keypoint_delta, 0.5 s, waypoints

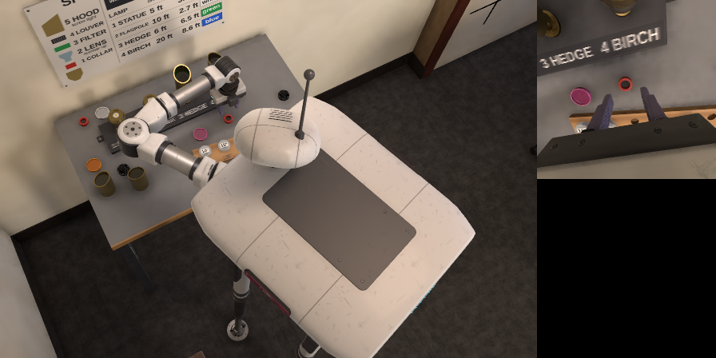R -62 1641 1005, 0 100 0, 87 0 49, 48. Base. Camera 1719, 4 91 41, 100 -5 0

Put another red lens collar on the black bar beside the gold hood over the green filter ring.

R499556498499500499499500499 B500500500
